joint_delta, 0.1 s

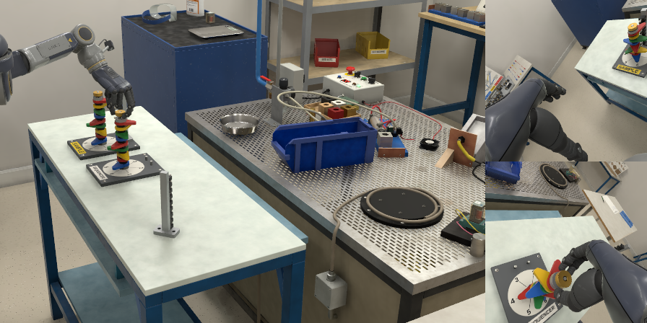R joints -13 77 73 55 -105 -89 77, 544 -432 192, 0 1 -100, -46 -89 -1, 29, tips 15 24 124, 25 68 126, 6 68 125, -10 43 56, -22 42 51. L joints 7 105 -81 89 -112 94 -100, 492 -50 342, 0 0 -100, -100 0 0, 96, tips 15 12 123, 21 -106 124, 4 -106 125, -13 -107 122, -28 -104 102. Torso joints 648. Base. Camera -1335 -691 886, 91 -5 -41, -5 -100 2

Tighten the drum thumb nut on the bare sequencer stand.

R421471521668586659199510t500497500i499507499m500505500r500499503l500499503 B500500500
